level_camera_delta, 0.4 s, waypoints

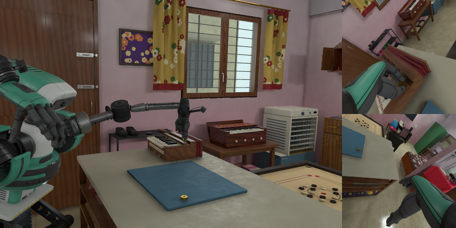R -308 148 617, 0 100 0, 99 0 -11, 96, tips 15 -12 123, 21 106 124, 4 106 125, -13 107 122, -28 104 102. L 85 337 1512, 1 100 0, 5 0 -100, 10, tips 14 -33 125, 24 -56 125, 6 -59 125, -10 -42 57, -22 -41 52. Base. Camera 466, 0 13 99, 100 -2 0

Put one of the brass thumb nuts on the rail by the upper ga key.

R500500500 L500505502500500500490t501495499i499501499m499500500r500501503l500501502 B500500500
